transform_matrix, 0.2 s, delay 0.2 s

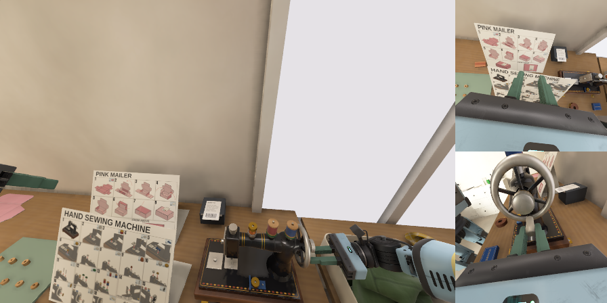R 404 -267 944, 8 97 -24, 100 -8 0, 17. L 373 410 1256, 67 -15 -73, -23 -97 -1, 30. Base. Camera 114 -2 1465, 89 2 -45, 2 -100 0
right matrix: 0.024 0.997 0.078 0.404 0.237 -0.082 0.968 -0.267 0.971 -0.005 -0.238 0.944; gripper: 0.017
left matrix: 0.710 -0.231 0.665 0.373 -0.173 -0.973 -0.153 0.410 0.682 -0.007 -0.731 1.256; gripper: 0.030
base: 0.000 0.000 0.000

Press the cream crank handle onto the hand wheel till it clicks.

right matrix: 0.023 0.997 0.071 0.403 0.236 -0.074 0.969 -0.271 0.971 -0.006 -0.237 0.946; gripper: 0.009
left matrix: 0.710 -0.231 0.665 0.374 -0.171 -0.973 -0.155 0.413 0.683 -0.004 -0.730 1.255
base: 0.000 0.001 0.002
